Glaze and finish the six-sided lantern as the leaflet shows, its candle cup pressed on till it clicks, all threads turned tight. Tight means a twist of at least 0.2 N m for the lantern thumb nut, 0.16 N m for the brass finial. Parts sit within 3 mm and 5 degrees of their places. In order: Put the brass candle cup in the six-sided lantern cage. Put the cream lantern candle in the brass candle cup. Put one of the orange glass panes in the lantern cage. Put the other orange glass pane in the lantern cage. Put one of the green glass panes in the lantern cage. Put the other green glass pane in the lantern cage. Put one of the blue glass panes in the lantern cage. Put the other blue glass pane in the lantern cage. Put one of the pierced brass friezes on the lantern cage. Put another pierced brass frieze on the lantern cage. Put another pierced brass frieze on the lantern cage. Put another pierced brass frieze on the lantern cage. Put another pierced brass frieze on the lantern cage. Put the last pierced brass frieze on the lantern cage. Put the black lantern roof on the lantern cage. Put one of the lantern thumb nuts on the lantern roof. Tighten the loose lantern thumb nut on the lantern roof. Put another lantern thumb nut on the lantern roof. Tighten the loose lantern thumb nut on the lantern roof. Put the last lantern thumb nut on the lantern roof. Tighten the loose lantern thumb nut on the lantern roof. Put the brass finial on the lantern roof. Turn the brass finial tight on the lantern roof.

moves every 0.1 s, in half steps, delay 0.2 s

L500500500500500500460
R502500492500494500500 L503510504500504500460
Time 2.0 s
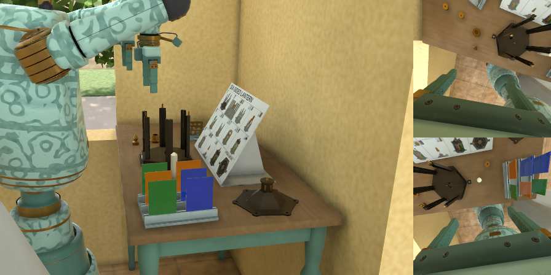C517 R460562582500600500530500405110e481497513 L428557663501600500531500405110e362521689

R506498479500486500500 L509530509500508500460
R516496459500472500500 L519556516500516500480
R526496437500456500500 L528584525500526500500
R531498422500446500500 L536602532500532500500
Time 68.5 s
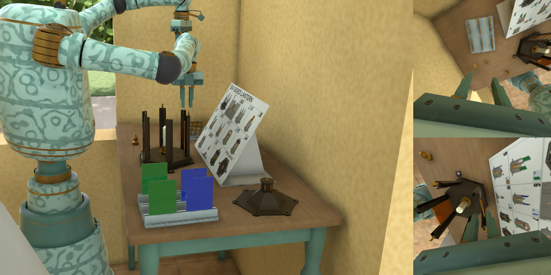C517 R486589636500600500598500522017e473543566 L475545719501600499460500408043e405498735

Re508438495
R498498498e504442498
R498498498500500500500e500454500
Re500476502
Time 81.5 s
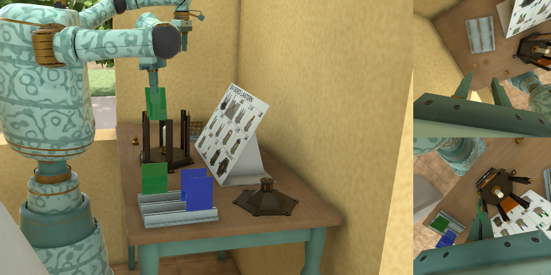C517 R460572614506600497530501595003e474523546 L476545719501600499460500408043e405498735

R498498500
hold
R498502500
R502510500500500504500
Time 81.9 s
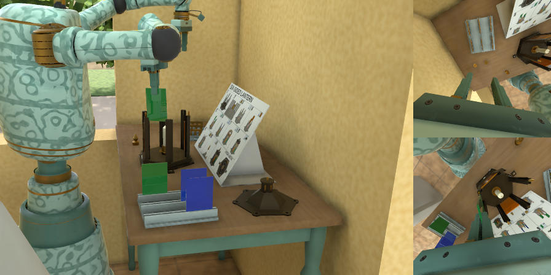C517 R460573614504600498530500595003e474524545 L476545719501600499460500408043e405498735

R504524500503500508500
R504546500e499554492
R502562500
R500576500
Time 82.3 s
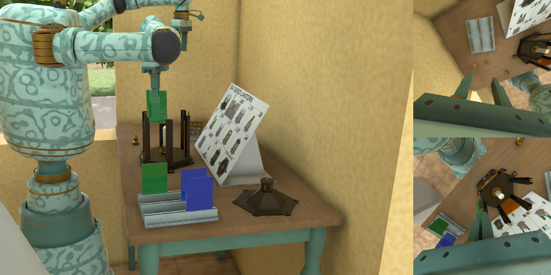C517 R461575614501600499530501596003e474527545 L475545719501600499460500408043e405498735

R500582502
R498586502
R500584502
R500572502e484564495
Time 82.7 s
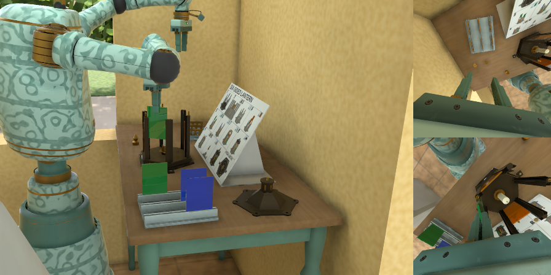C517 R461591614500600499530501595003e473541544 L475545719501600499460500408043e405498735

R498554502
R500534502
R500518502
R500506504
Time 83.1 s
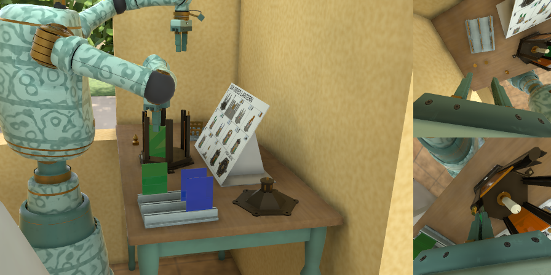C517 R461607614500600499530501596003e470554543 L475545719501600499460500408043e405498735

hold
hold
R500500502
hold
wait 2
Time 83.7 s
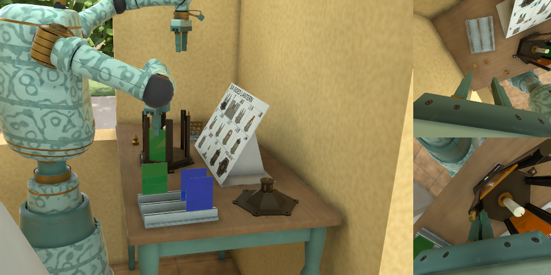C517 R461609614500600499530501596003e469556543 L475545719501600499460500408043e405498735

R500500502500500500514
hold
hold
hold
R498496498
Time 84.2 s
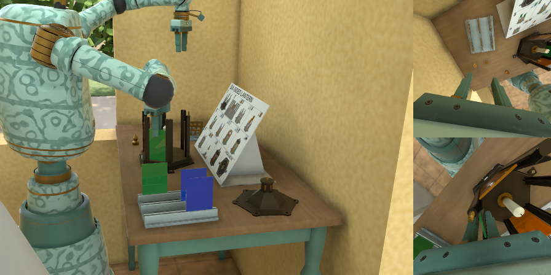C517 R461610614500600499529501596017e469556543 L475545719501600499460500408043e405498735

R498482500
R498462500
R498430500
R500406496500500500507
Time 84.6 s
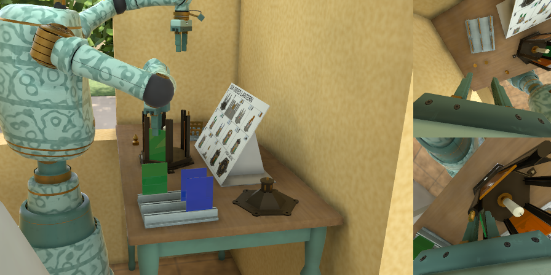C517 R461608614500600499530501596017e470555543 L475545719501600499460500408043e405498735

R502404476500492500500
R504420448500482502500
R506460415500476502500e480484415
R507498391500472500500e463516390
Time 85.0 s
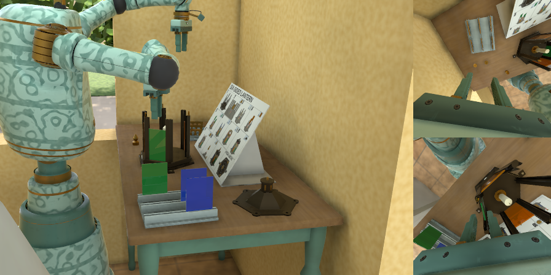C517 R461591612501600500528500596024e473541542 L475545720501600499460500408043e405498735

R508524379498472500500e446530379
R510532381498474500500
R510536381498476500500
R508538381500476500500
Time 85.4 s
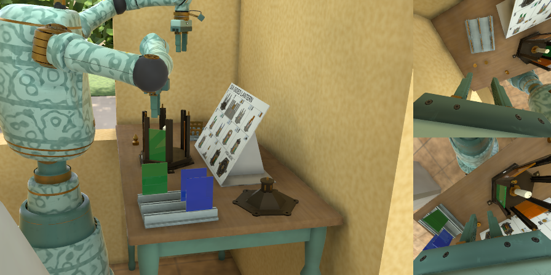C517 R463588592501600500509500600024e466542520 L475545719501600499460500408043e405498735

R508538383500476500500
R510538381498476500500
R510536385498476500500
R509532397500478500500
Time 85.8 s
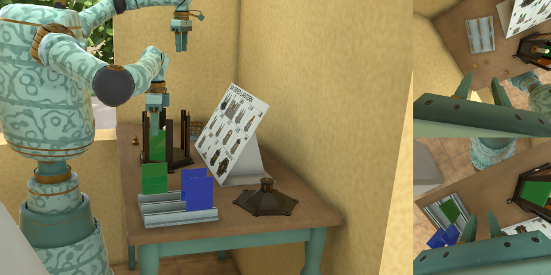C517 R465596567500600501491499600024e447545497 L475545719501600499460500408043e405498735

R507524419500482498500
R504516446500488498500
R502508474
R499502492
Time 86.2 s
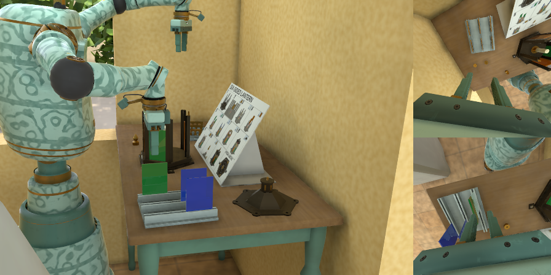C517 R467603545500600500476500597024e429538484 L475545719501600499460500408043e405498735

hold
hold
R500516498
R502532496
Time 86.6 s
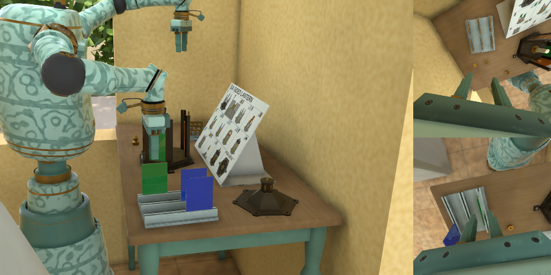C517 R467604542500600500473500596024e427536483 L475545719501600499460500408043e405498735

R502542498
R500542500
R498530500
R500514500
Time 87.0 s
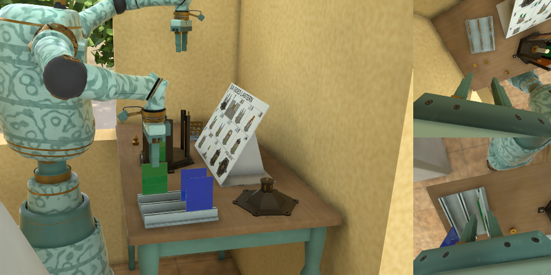C517 R467611541500600500473500596024e427538483 L475545719501600499460500408043e405498735

hold
R500502500
R500500500500500500476
hold
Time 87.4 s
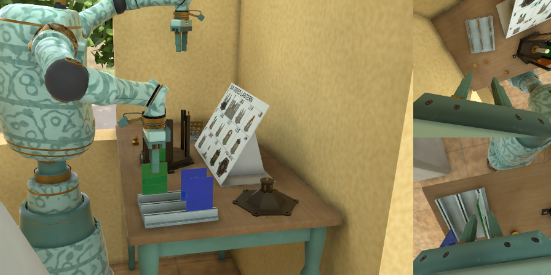C517 R467614541500600500473500596024e428540484 L475545719501600499460500408043e405498735

hold
hold
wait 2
R498478500
R498454500
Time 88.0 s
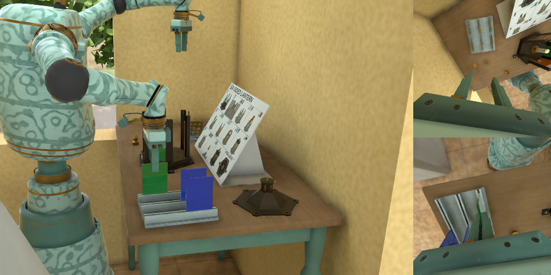C517 R467614541500600500473500596003e428540484 L475545719501600499460500408043e405498735

R498422500
R498398506
R500388528498504500500
R502396554498508500500
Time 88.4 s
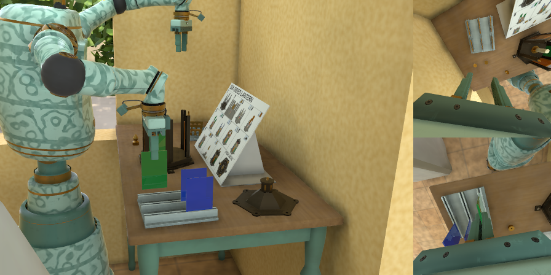C517 R467602541501600500474500596003e427536483 L475545719501600499460500408043e405498735

R502418584498510500500
R503440606500514498500e607518569
R504452618500514498500e616502588
R502452620500514498500
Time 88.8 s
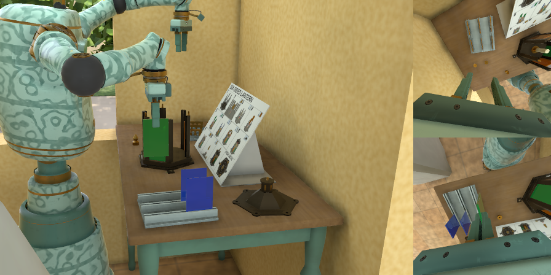C517 R467582555501600499480501598003e436537488 L475545719501600499460500408043e405498735

R502452618500516498500
R502454618500516496500
R502454618500516496500
R502454618502516496500
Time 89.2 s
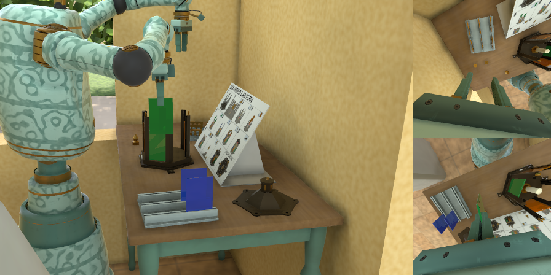C517 R469573580503600498491502600003e459534508 L475545719501600499460500408043e405498735

R502452620502514498500
R502454618502514498500e530458618
R502454618502516496500
R502454620502516496500
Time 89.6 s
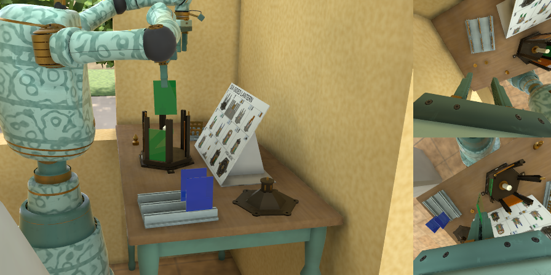C517 R469563605505600497502503600003e472523533 L475545719501600499460500408043e405498735

R502452620504516496500
R502456620504516496500
R502474618504516496500
R503498608504518496500
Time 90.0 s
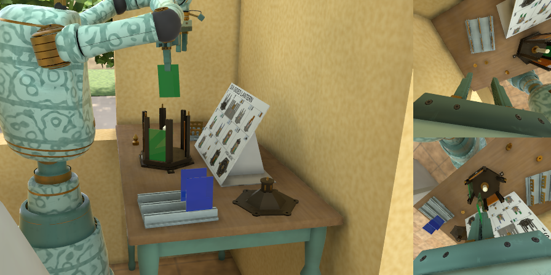C517 R470553631507600497514502599003e473513559 L475545719501600499460500408043e405498735

R503544576504518496500e489536571
R503584540504516496500
R501582514504510498500
R502556502
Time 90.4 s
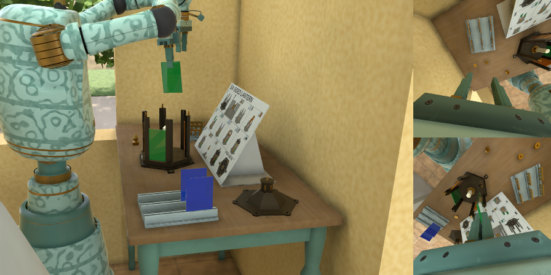C517 R471557650509599496526502596003e469511580 L475545720501600499460500408043e405498735

R500528500
hold
hold
hold
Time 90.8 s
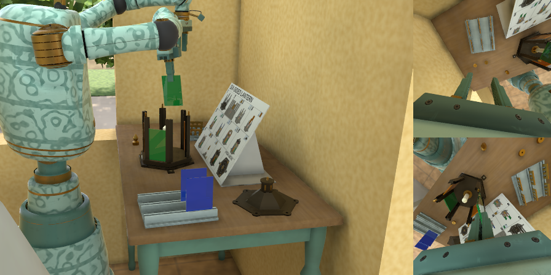C517 R471568651510599497529500596003e470520581 L475545719501600499460500408043e405498735

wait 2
R500502498
R502506496
R502508496
R500508496
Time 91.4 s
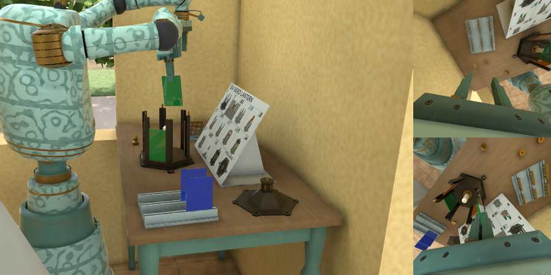C517 R471568651510599497529500596003e470521581 L475545719501600499460500408043e405498735

R496508498
R494506500
R494506502
R498506500500502504500
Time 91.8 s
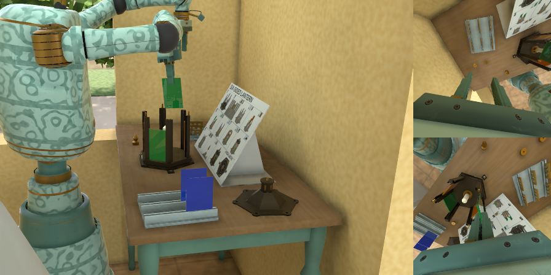C517 R471570650510599497529500596003e470522581 L475545719501600499460500408043e405498735

R504506498503502508500
R506506498503500508500
R506506498503500508500
hold
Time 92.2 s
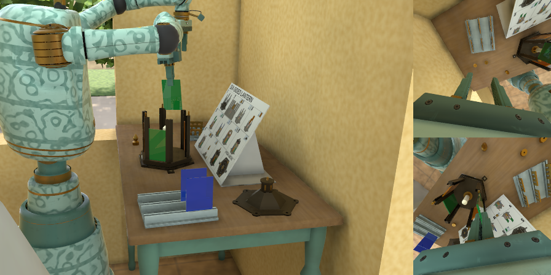C517 R471572650507600497530501595003e471524580 L475545719501600499460500408043e405498735

hold
R500500498
hold
R500502500
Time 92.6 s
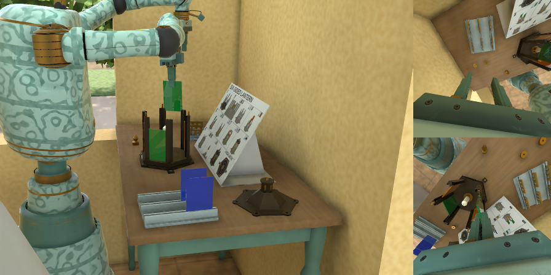C517 R472573650504600498530501595003e471525580 L475545719501600499460500408043e405498735

R502512500502500504500
R504528498503500508500
R504546498
R502564498
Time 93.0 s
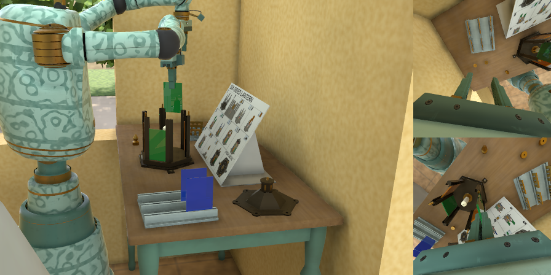C517 R472575650502600499530500595003e471527579 L475545719501600499460500408043e405498735

R500576500
R500582500
R500586500e490570497
R500584500e486566497
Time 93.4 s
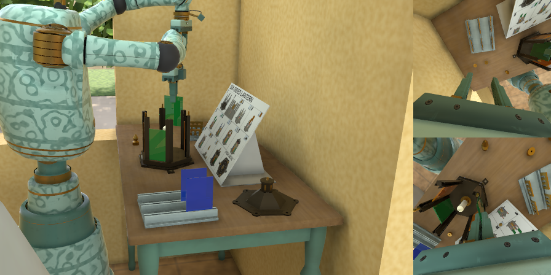C517 R473589650500600499530501595003e471536578 L475545719501600499460500408043e405498735

R500572500
R500554500
R500534500
R500516500502500500500
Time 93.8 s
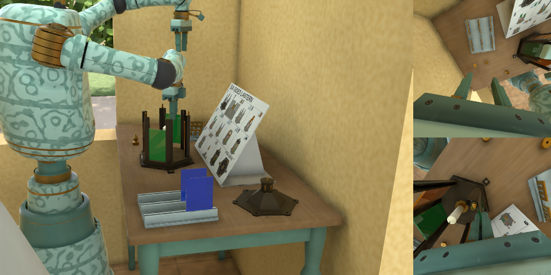C517 R473606650500600499530501595003e468549578 L475545719501600499460500408043e405498735

R500504500
R500500500
hold
hold
R500498500500500500514
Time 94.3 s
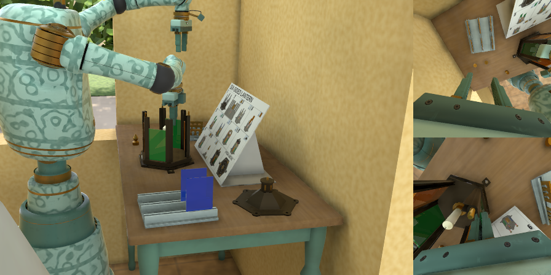C517 R473610650500600499530501595003e468553578 L475545719501600499460500408043e405498735

hold
hold
R498500500
R498494500
R498476500
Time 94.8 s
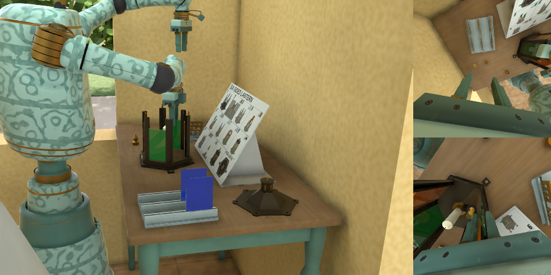C517 R473610650500600499530501595017e468553578 L475545719501600499460500408043e405498735

R498452500
R498422498
R499398492500498500507
R505390478500494500500
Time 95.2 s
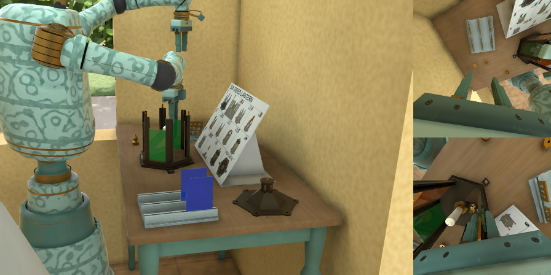C517 R473605650500600499530500595017e468550578 L475545719501600499460500408043e405498735

R509402453498488500500
R517438419498484500500
R521476392498484502500
R524502378500484502500
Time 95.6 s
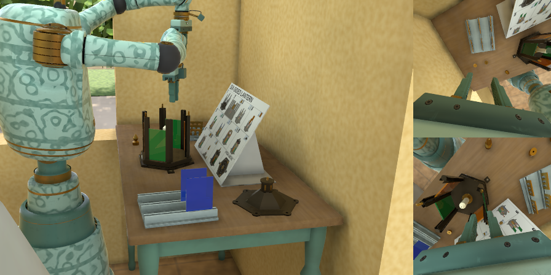C517 R474584645501600500526500597024e472535574 L475545720501600499460500408043e405498735

R526514376500486502500e500526382
R524522378498486502500e488534387
R524526380498486500500
R524526380498486500500
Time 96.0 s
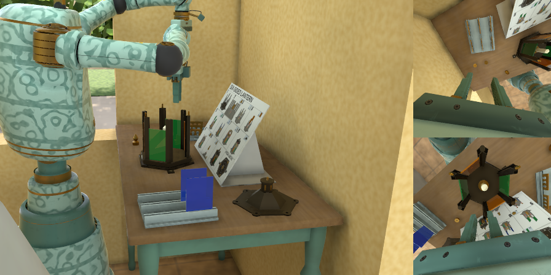C517 R479582622501600501515499599024e475536550 L475545719501600499460500408043e405498735

R524526378498486502500
R526526378498486500500
R524526380498488500500
R524524380498488500500
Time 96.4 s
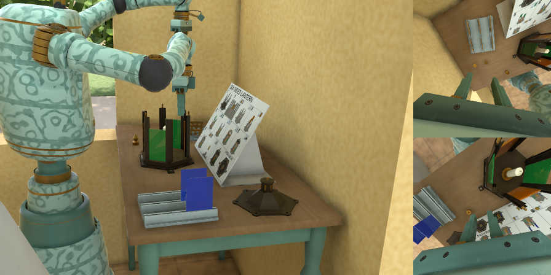C517 R484587596500600500504500600024e468542526 L475545719501600499460500408043e405498735

R524524380500486500500
R524524382500486500500
R524526380498488500500
R524524382498488500500
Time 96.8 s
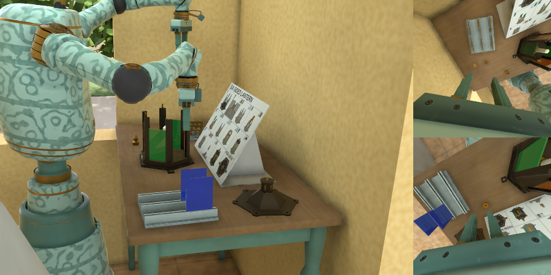C517 R489592571500600500495500600024e456545507 L475545719501600499460500408043e405498735

R524524380500486500500
R526524380500486498500
R524524384500488498500
R523522388500488498500
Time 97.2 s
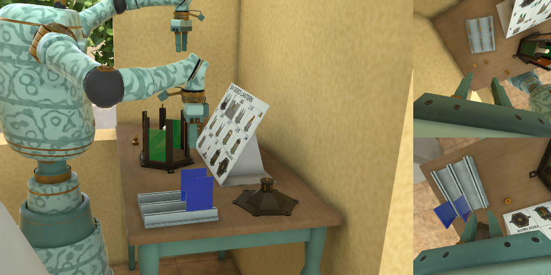C517 R494598545499600500485500599024e444545494 L475545719501600499460500408043e405498735

R521520400500488498500
R515514425498492500500
R509508453498494500500
R505504480
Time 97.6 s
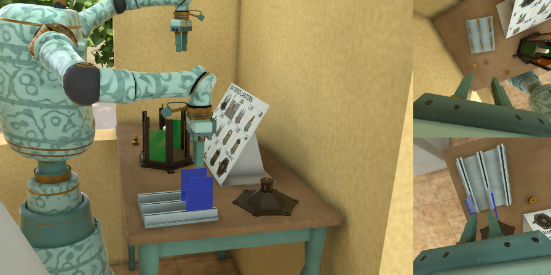C517 R499603522500600500476500597024e435542488 L475545719501600499460500408043e405498735

hold
hold
hold
hold
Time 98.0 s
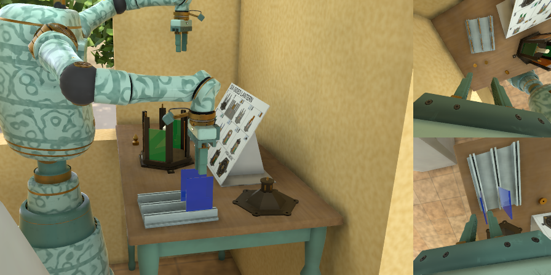C517 R500604516500600500473500596024e435542488 L475545719501600499460500408043e405498735

R496516504
R492532507
R494542504
R496542502
R498532500
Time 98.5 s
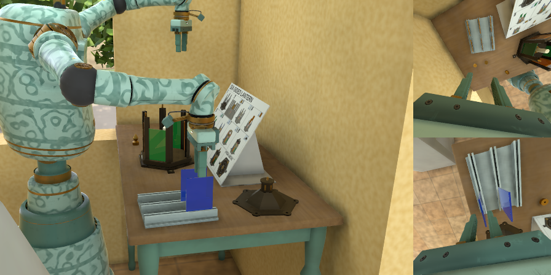C517 R500607516500600499474500596024e435543488 L475545719501600499460500408043e405498735

R500516498
hold
hold
R498498500500502500476
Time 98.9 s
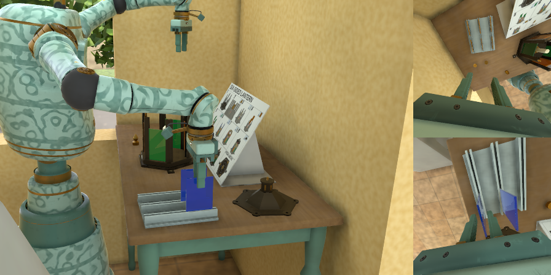C517 R499614517500600500474500596024e435545488 L475545719501600499460500408043e405498735

hold
R500500500
hold
hold
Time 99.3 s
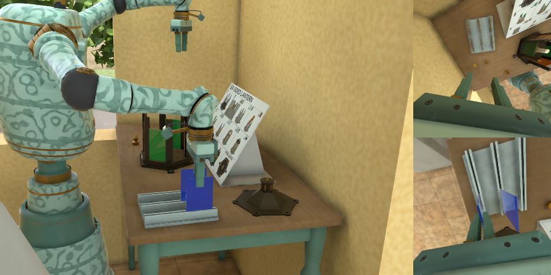C517 R499614516499600500474500597003e435545488 L475545719501600499460500408043e405498735

hold
R500480500
R498456500
R498424502500496500500
R496398506500492500500
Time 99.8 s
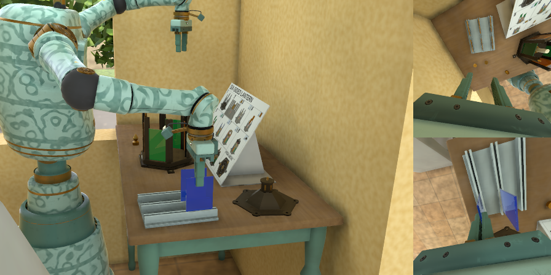C517 R499613517499600499474500597003e435545488 L475545719501600499460500408043e405498735

R493384517500490502500
R488386531498490502500
R478404560498490504500
R468428586498488504500
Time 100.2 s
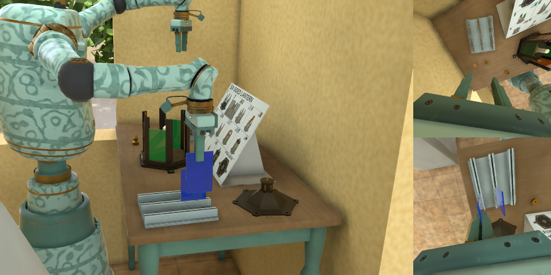C517 R499593518500600500470500595003e434539487 L475545719501600499460500408043e405498735

R463450603498488502500
R459466613498490502500
R458472617498490504500
R460472617498490504500
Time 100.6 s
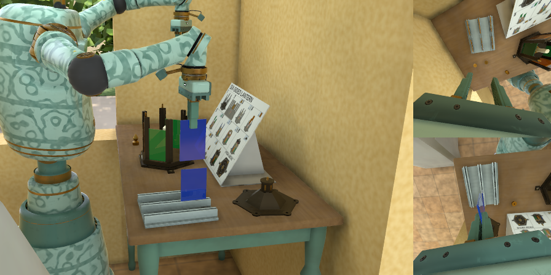C517 R493577534499600498462501593003e440537490 L475545719501600499460500408043e405498735

R460472615500490504500
R458472615500490502500
R458472615500490502500
R458472617500490502500
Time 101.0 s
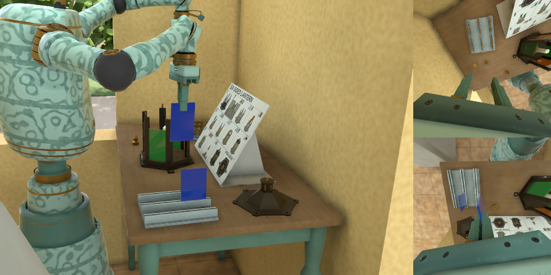C517 R485572559497600497456502590003e452535500 L476545719501600499460500408043e405498735

R458474615500490502500
R458474615500490502500
R458472615500490502500
R460472615500492504500
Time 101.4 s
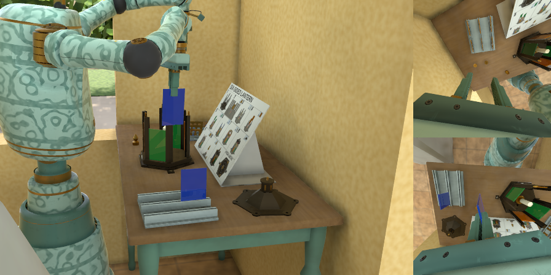C517 R477566583496600496450502586003e465530517 L475545719501600499460500408043e405498735

R460472617500492502500
R458472617500490502500e518472623
R458472617500490502500e508478622
R460474617500490502500e498478620
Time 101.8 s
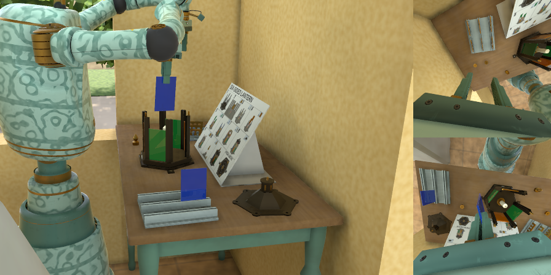C517 R469561608495600494444502583003e473522541 L475545719501600499460500408043e405498735

R458476617500490502500e488482619
R459488613502490502500e480492618
R468524592502488502500
R476560564502488502500
